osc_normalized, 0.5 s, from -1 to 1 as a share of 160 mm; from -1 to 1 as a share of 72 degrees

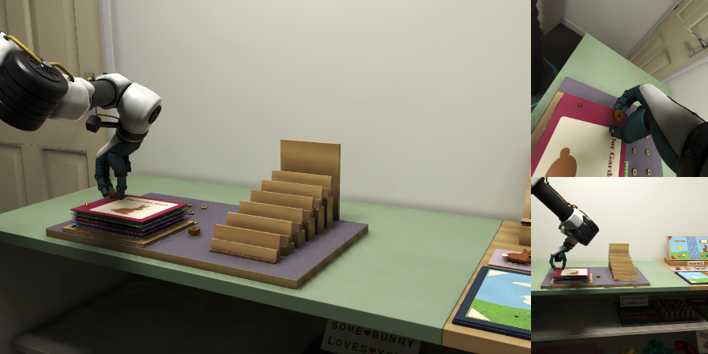R 368 -384 78, 0 -1 -100, 52 86 -1, 30, tips 15 24 124, 24 69 125, 6 69 125, -10 40 66, -21 39 60. Base. Camera -793 -989 400, 95 21 -23, 21 -98 -1

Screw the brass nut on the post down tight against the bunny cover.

[0.018, 0.014, 0.004, -0.003, 0.000, 0.514, 0.36, 0.000, 0.000, 0.000, 0.000, 0.000, 0.000, 0.000, 0.000, 0.000, 0.000, 0.000, 0.000, 0.000, 0.000, 0.000, 0.000, 0.000, 0.000]
